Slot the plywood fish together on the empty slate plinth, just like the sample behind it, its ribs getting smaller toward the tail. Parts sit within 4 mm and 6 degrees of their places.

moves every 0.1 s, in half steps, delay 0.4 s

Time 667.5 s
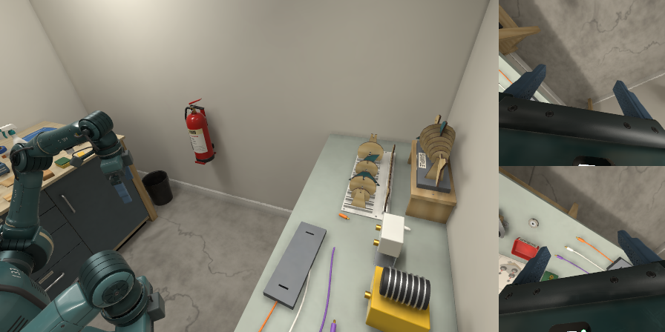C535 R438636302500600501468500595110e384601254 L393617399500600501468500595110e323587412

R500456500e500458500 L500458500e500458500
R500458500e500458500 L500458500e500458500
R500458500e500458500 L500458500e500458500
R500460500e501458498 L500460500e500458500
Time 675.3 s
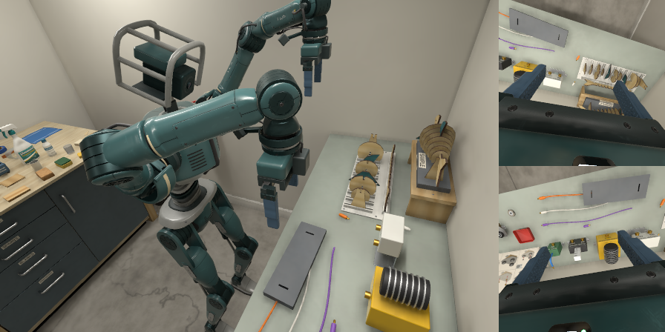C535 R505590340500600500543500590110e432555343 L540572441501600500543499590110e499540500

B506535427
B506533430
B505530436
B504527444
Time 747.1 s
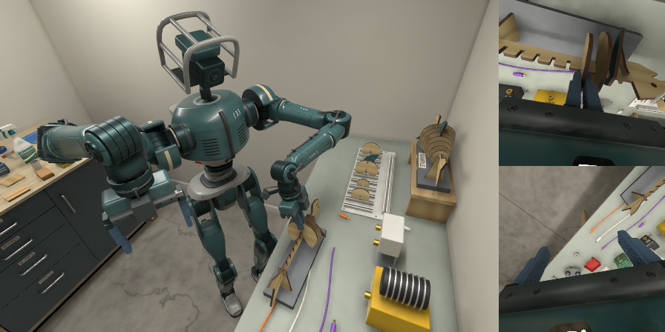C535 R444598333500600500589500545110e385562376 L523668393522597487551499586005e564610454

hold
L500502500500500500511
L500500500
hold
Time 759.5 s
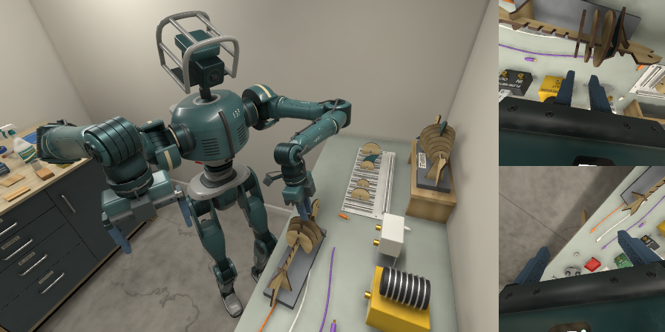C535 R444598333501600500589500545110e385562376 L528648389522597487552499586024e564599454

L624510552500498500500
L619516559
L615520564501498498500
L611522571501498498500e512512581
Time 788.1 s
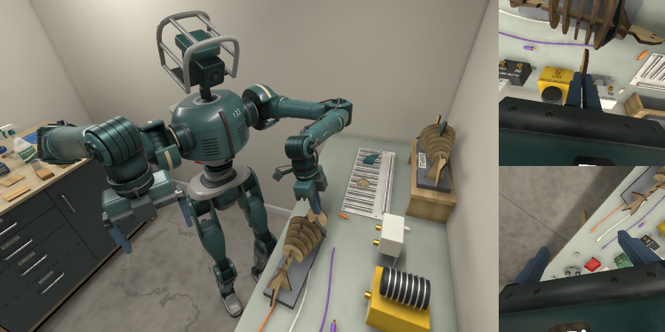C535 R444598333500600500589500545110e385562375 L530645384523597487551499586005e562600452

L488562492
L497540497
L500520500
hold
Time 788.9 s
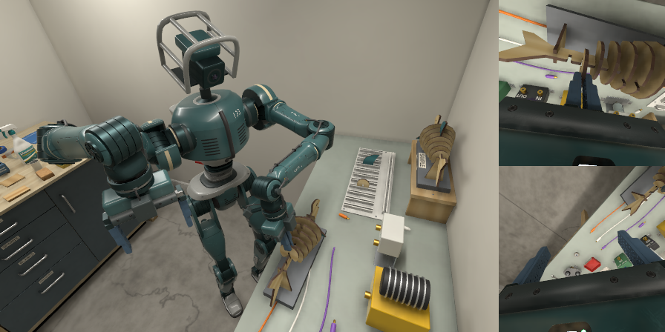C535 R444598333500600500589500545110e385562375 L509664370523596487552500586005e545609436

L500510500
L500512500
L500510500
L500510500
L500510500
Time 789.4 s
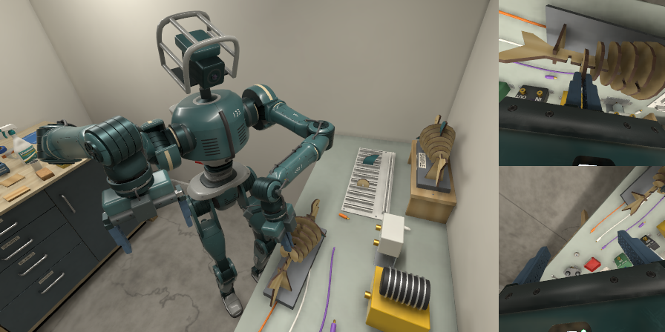C535 R444598333500600500589500545110e385562375 L509665370522597487551499586005e545609436

L502510501
L502510501
L500510500
L500510500
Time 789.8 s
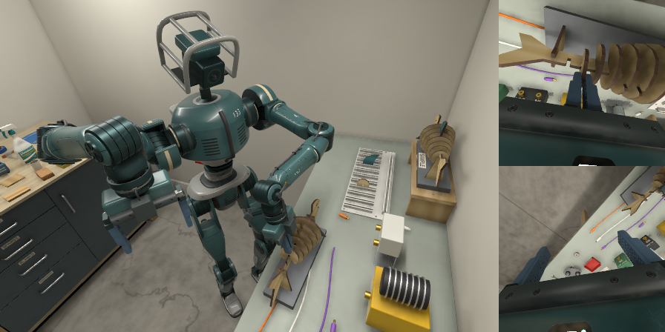C535 R444598333500600500589500545110e385562375 L509667370522597487552499586005e545610436

L500510500
L500510500
L500510500
L500510500
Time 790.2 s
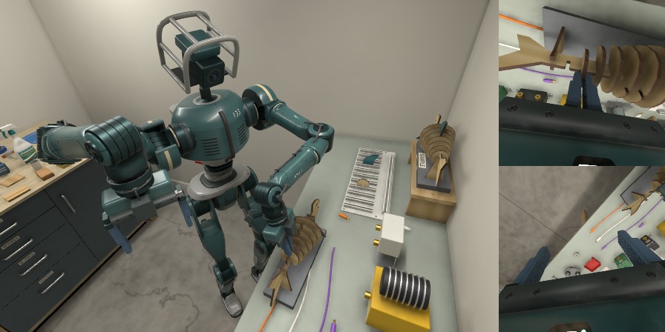C535 R444598333500600500589500545110e385562375 L509669371522597487552499586005e545612436

L500510500
L500508500
hold
hold
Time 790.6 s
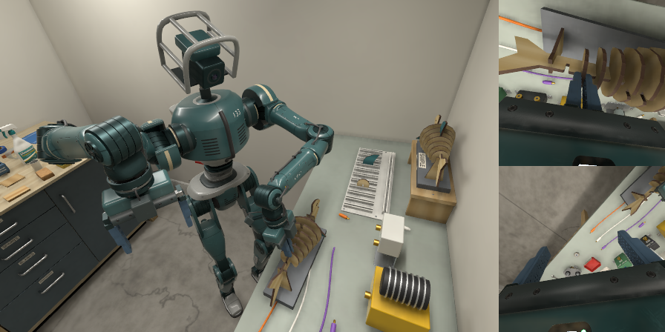C535 R444598333500600500589500545110e385562375 L509671371522597487552499586005e545613436

L502502501500500500512
hold
L502500501
hold
hold
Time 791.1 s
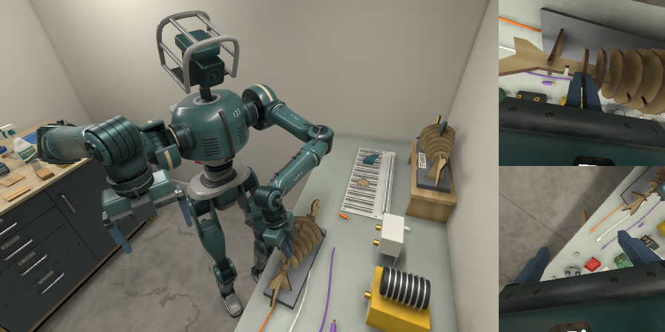C535 R444598333500600500589500545110e385562375 L509672370522597487552499586005e545613436

hold
hold
hold
L500486500
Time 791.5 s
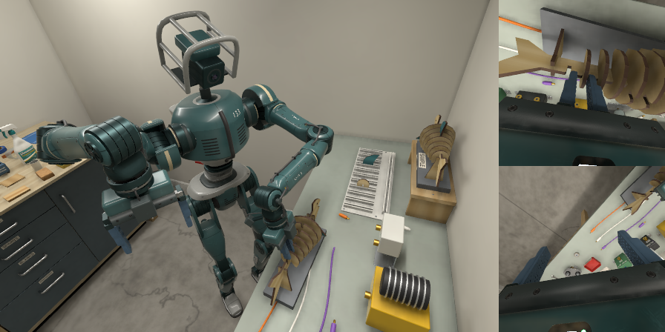C535 R444598333500600500589500545110e385562375 L509672371522597487552499586017e545613436

L501468503500500500508e503478499
L504440506e509464503
L514418515e518454509
L534412535
L557420560
L575438577
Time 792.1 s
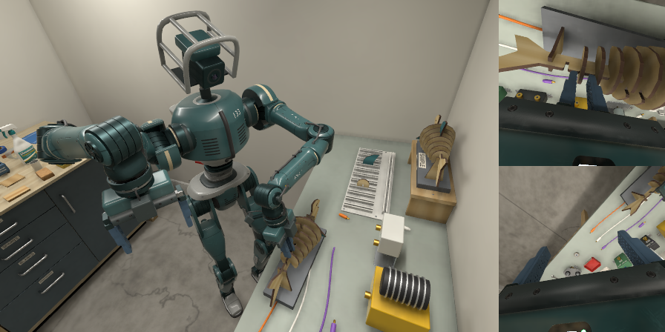C535 R444598333500600500589500545110e385562375 L510669371522597487552499586021e545611436

L582456586
L586474592502498501500e574486596
L589484595502496501500
L589492597
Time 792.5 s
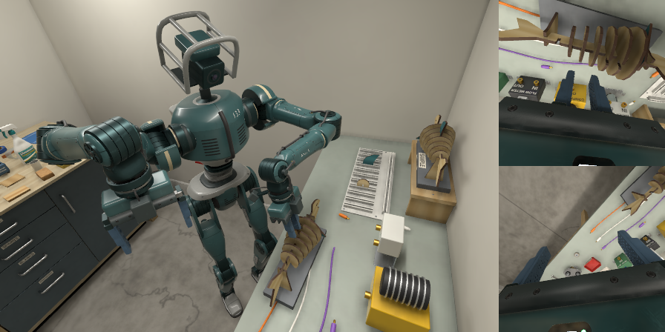C535 R444598332501600500589500545110e385562375 L517652378523597487552500586025e554603443

L591502598502496501500
L589522595
L584544591
L580560585501496498500e518522619
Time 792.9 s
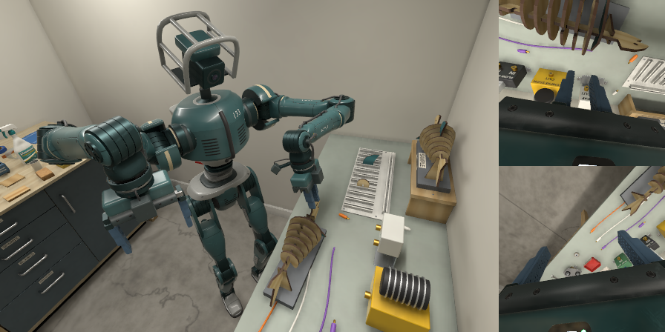C535 R444598333501600500589500545110e385562375 L535644397522597487551500586025e570600463

L577566582e506518616
L575568582
L576564584502498501500
L581548588502496501500
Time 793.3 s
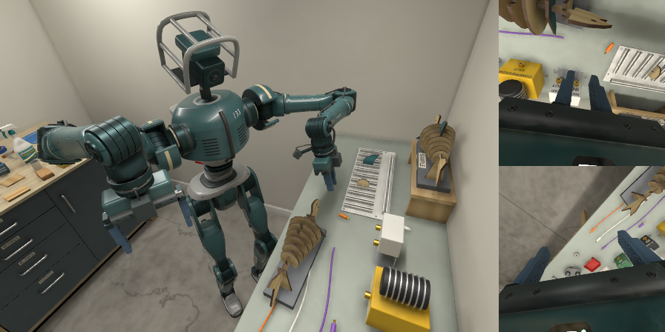C535 R444598333501600500589500545110e385562375 L553648417522597488549500587025e579604489

L586532592
L586520592500498500500
L586516592
L586526592501498498500
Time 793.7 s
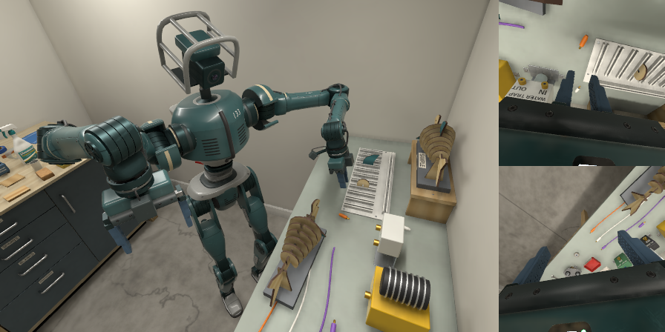C535 R444598333501600500589500545110e385562375 L570663434522597488547500588025e578608514

L577540582
L556556562
L534564537
L516554516
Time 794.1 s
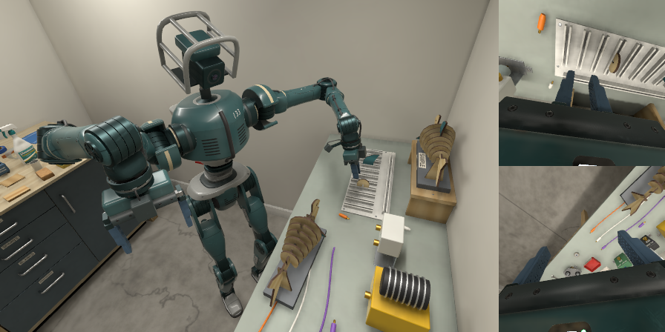C535 R444598333501600500589500545110e385562375 L588668454522597489546500589025e571607535

L504536506
L500518500
hold
hold
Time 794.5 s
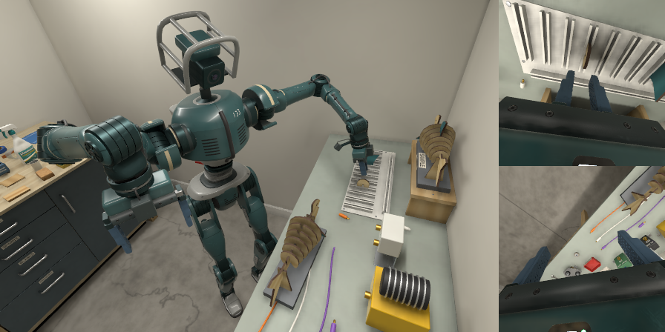C535 R444598333501600500589500545110e385562375 L601679467522597489545500589025e567606543

hold
L500510500
L500522500500500500491
L500526500
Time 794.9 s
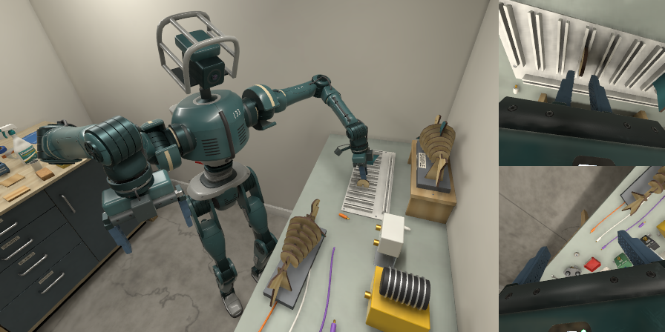C535 R444598333500600500589500545110e385562375 L601684468522597489545500589025e567606542

L500522500
L500514500
hold
hold
L500500500500500500484
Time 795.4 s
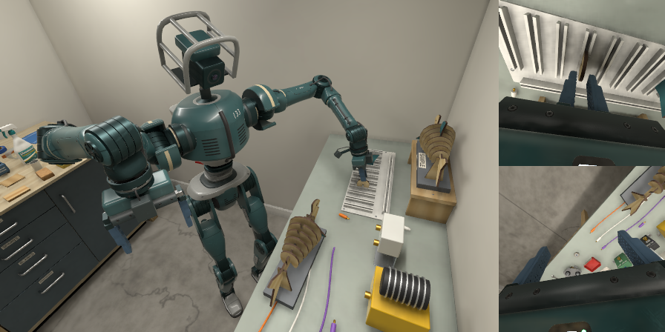C535 R444598333500600500589500545110e385562375 L601688468522597489545500589016e568607541

hold
hold
hold
hold
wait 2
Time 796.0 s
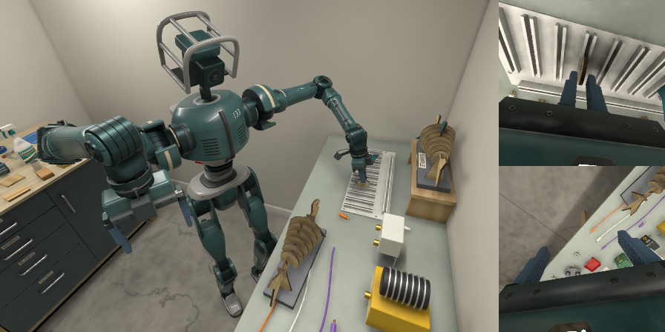C535 R444598333500600500589500545110e385562375 L601690468522597489545500589016e568607541

hold
L500486500
L499466497
L492438487
L483418471
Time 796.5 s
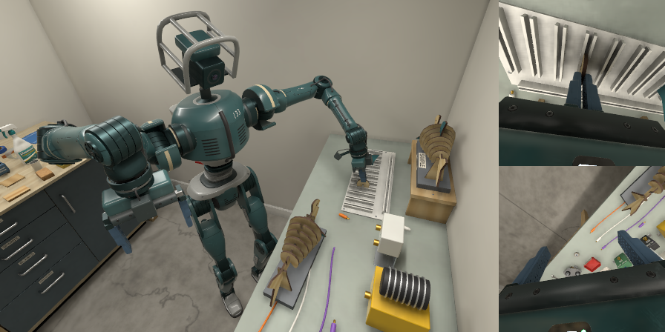C535 R444598333500600500589500545110e385562375 L601690468522597489545500589005e568607541

L465418443
L449434416
Re500500500 L436456399e538508422
L428476392499502502500e540508406
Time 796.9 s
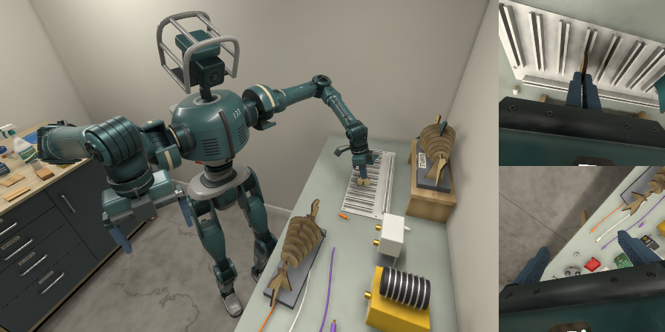C535 R444598333500600500589500545110e385562375 L601683467522597489545500589005e568606542

L422484390e537502394
L419486393e529504387
L422474396498502499500
L418464397498504499500
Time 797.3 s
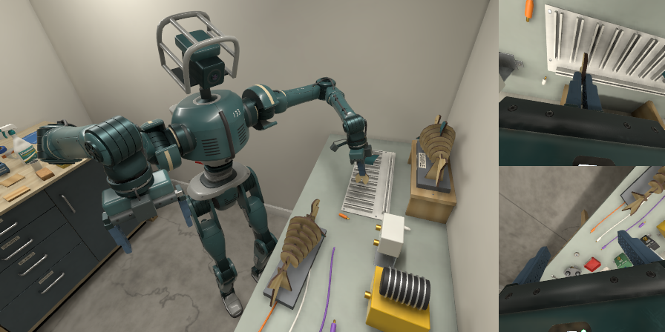C535 R444598333500600500589500545110e385562375 L591668451522597489545500589005e573607532

L418454403500504500500
L416448407
Re498500499 L417446409499502502500e480476383
L415448411498504499500e470472386
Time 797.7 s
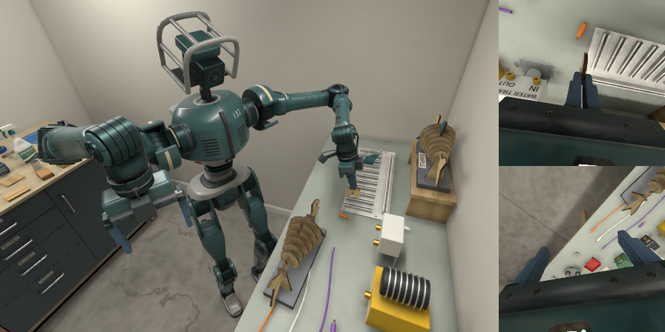C535 R444598333500600500589500545110e385563376 L574664428522597489546500589005e579608508

L411452409498504499500e460470386
L409458411
L406470412500502500500
L402484412500504500500
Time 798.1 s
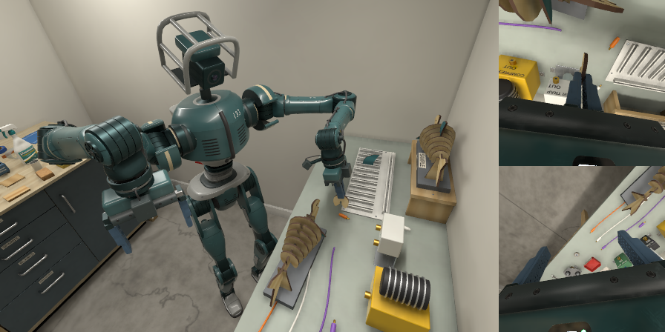C535 R444598333500600500589500545110e385562375 L556653408522597488548499588005e578605483

L400500416
L398514417
L402534423e411508422
L413552433498502499500e416516437
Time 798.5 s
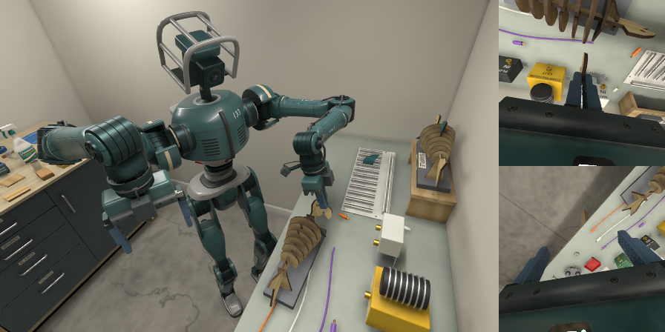C535 R444598333500600500589500545110e385563375 L536644389523597488550499587005e567600458

L440568453
L467576474
L489564490
L499542497
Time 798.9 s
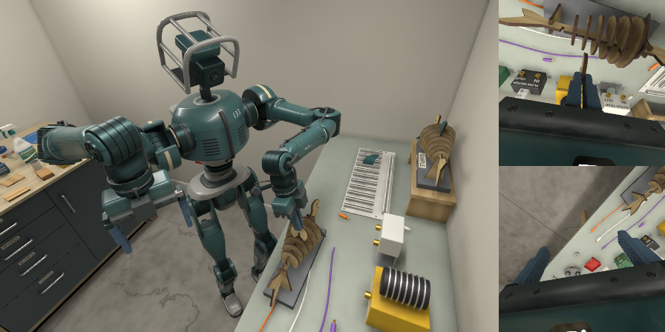C535 R444598333500600500589500545110e385563375 L515647372523597488551498586005e548600438

L500522500
hold
hold
hold
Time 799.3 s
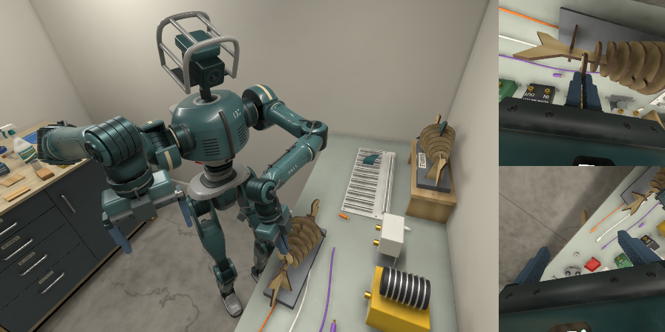C535 R444598333500600500589500545110e385563375 L506661365523597487551499586005e539607432

L502502501
L502506501
L500510500
L500512500
L499512502
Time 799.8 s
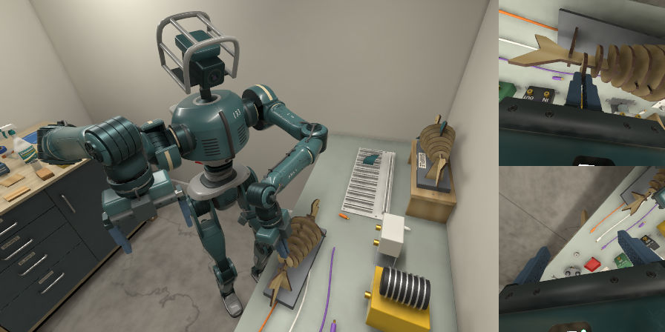C535 R444598333500600500589500545110e385563375 L506664365523597487552499586005e539609432

L500512500
L500512500
L500510500
L500510500
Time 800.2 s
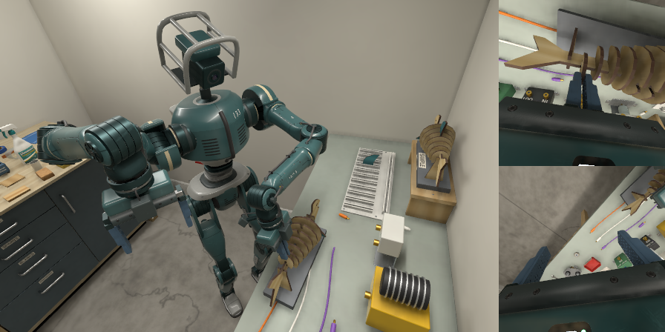C535 R444598333500600500589500545110e385563375 L506666365523597487552499586005e539610432

L500512500
L500512500
L500512500
L500512500
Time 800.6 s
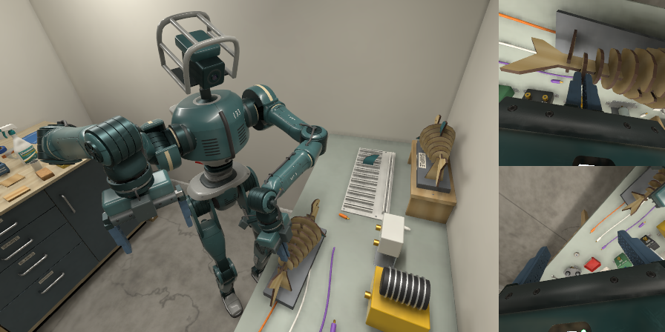C535 R444598333500600500589500545110e385563375 L506668365523597487552499586005e539611432

L500512500
L500508500
hold
hold
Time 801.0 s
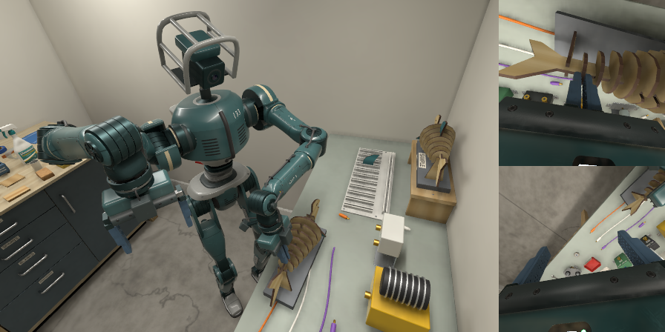C535 R444598333500600500589500545110e385563375 L506671365523597487552499586005e539613433

L502500501502500501512
hold
hold
hold
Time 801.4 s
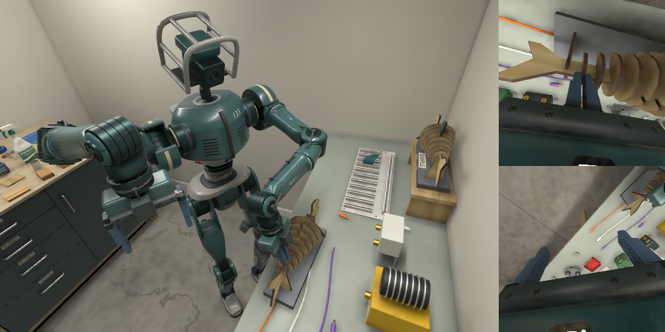C535 R444598333500600500589500545110e385563375 L506672365523596487552499586005e539613433

hold
hold
L500486500
L500468500500500500508e503474499
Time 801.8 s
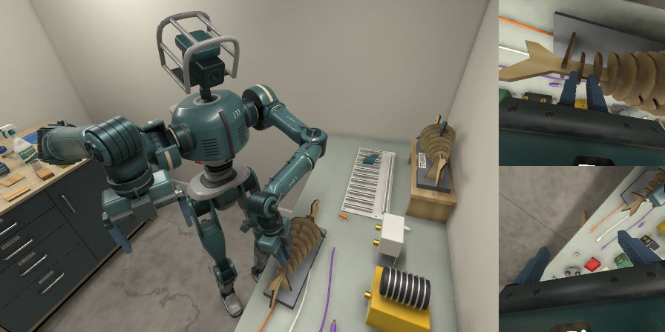C535 R444598333500600500589500545110e385563375 L506672365523597488552499586017e539613433

L504444506
L513432517
L531444538
L553466561
L569486582
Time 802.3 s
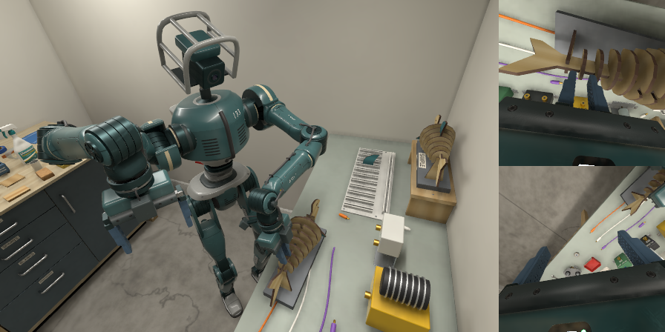C535 R444598333500600500589500545110e385563375 L506667365523597488552499586024e539611432

L579498596e593498584
L583506601500498500500e589500597
L585508602e579502602
L585510602502498501500e570504609
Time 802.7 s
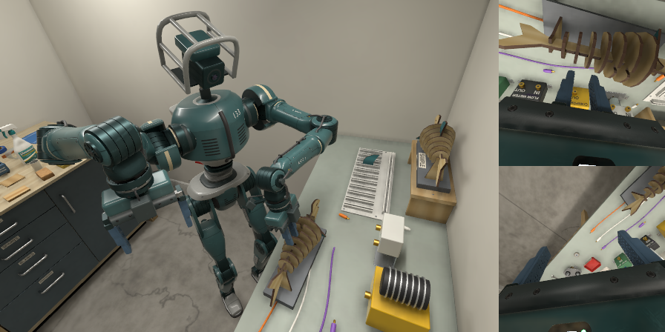C535 R444598333501600500589500545110e385563375 L512658373523597488552499586025e548606438

L583514601502498501500e562506619
Re501494504 L583514601e549506625
L583514601500498500500e537506630
L585514602500496500500e526502636
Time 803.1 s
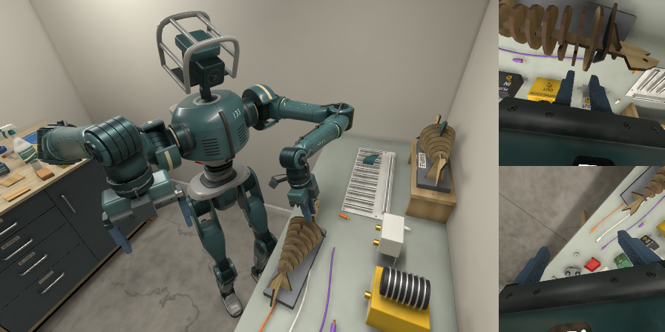C535 R444598333501600500589500545110e385563375 L532658396523597487551500586025e567606458

L584518604
L583516601502498501500
L582514599
L583516601
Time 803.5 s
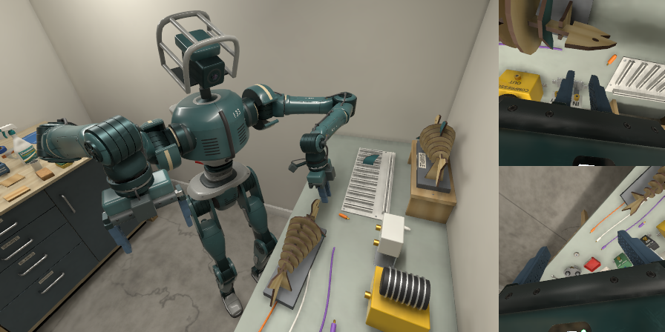C535 R444598333501600500589500545110e385561376 L550661418522597487550500587025e578607485

L581516601501498498500
L585514602501496498500
L585512602
L583512601500496500500
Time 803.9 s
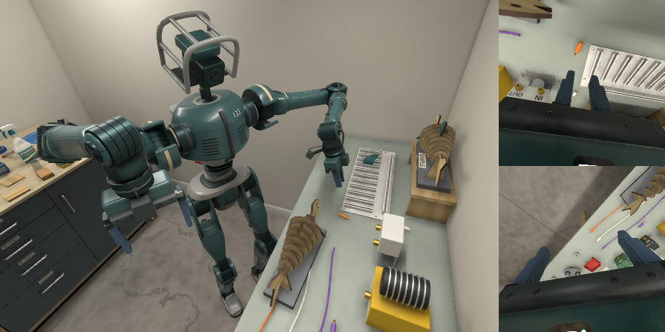C535 R444598333500600500589500545110e385562376 L567664439521597487549501587025e578607515

L583512601e449492578
L583510601e452496564
L582510603502498501500e456500552
L583508601
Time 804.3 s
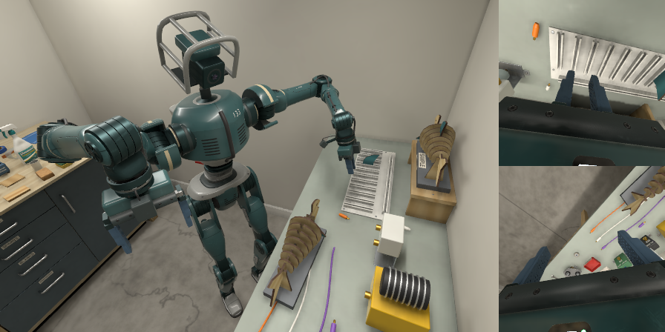C535 R444598333501600500589500545110e385562376 L585667461522597488547501588025e569606540

L581506601
L580504598
L576508592
L556524569
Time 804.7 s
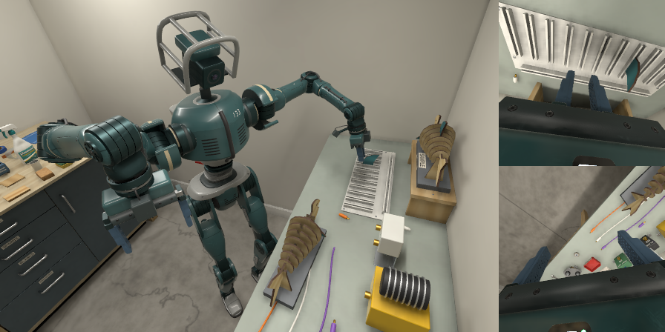C535 R444598333501600500589500545110e385562376 L603669482521597488546501589025e558604554

L535542544
L516542521
L504532506
L500518500
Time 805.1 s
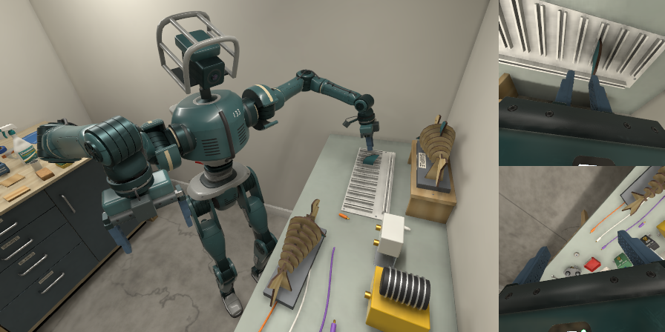C535 R444598333500600500589500545110e385562376 L620671502521597488545501589025e553603559

hold
hold
hold
L500510500
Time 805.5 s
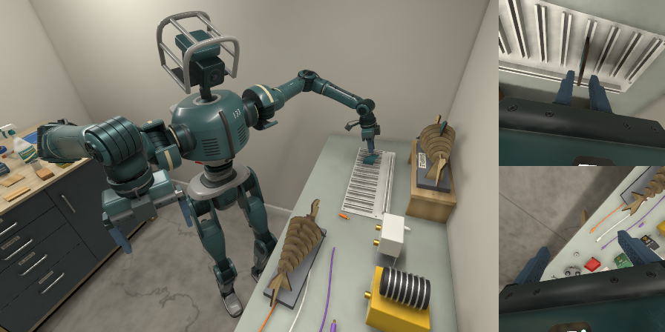C535 R444598333500600500589500545110e385562376 L623679506521597488546501589025e554603558

L500522500
L501536498501500498500
L501542498501500498491
L500536500
L500526500
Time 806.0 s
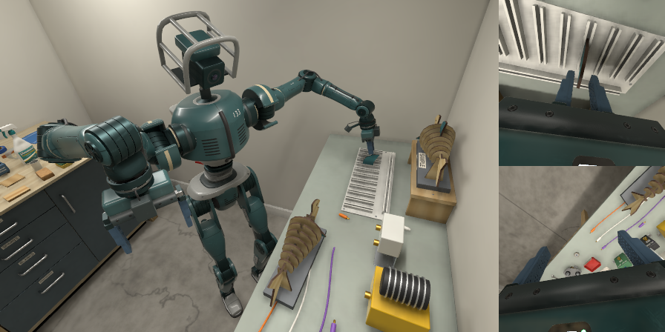C535 R444598333500600500589500545110e385562376 L623681506521597488545501589025e555603557

L500514500
hold
hold
L500498500500500500484
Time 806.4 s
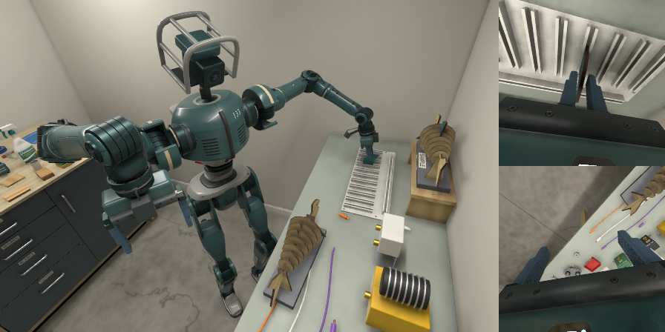C535 R444598333500600500589500545110e385562376 L623689506522597488545500589016e557604555

L500500500
hold
hold
hold
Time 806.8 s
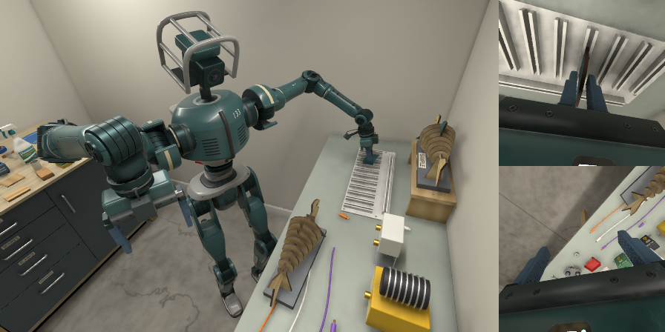C535 R444598333500600500589500545110e385562376 L623690506522597488545500589015e557604555

hold
L500486500e495506507
L499468497
L492440493
L479420482
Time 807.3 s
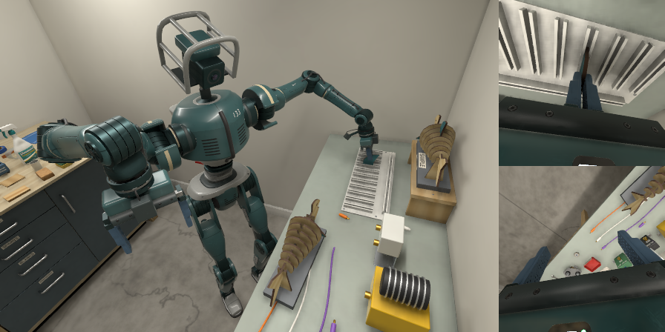C535 R444598333500600500589500545110e385562376 L623690506522597488545500589005e557604555

L454420463500502500500
L430436439500504500500e485500514
L413458423500514500500e494506504
L404476411499524502500
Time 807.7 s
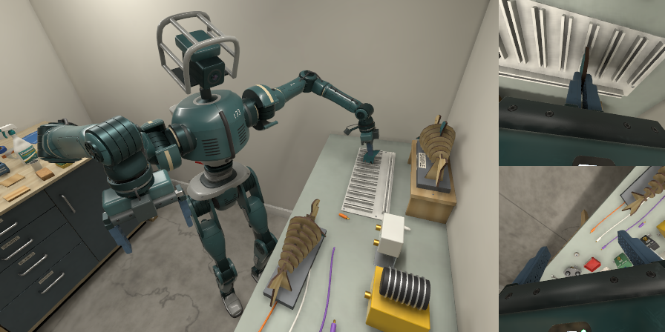C535 R444598333500600500589500545110e385562376 L622681505522597488545500589005e555604557

L400488405499536502500
L400492403499546502500
L401486402499552502500
L401478402499556502500
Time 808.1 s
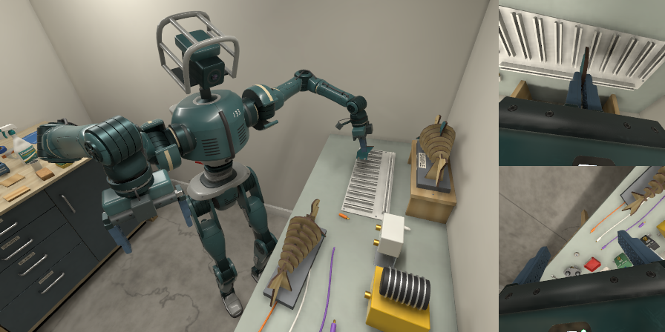C535 R444598333500600500589500545110e385562376 L606668491522597487552500586005e551604560

L406470401499558502500
L409464402499556502500
L412458401500556500500
L414456402500554500500
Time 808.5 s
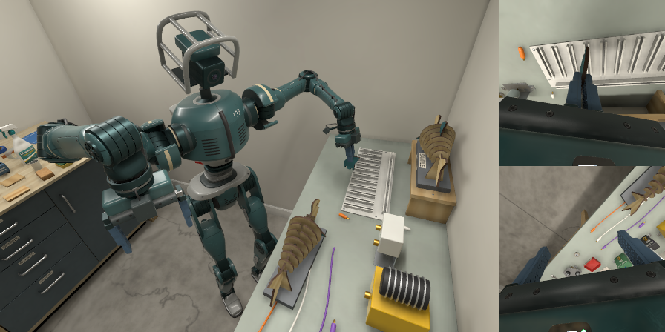C535 R444598333500600500589500545110e385562376 L585665471516597481577500563005e556603556

Re500500500 L416454401499554502500e556498390
L419454399499554502500e547490379
L421454400500554500500e537484371
L420456397500556500500
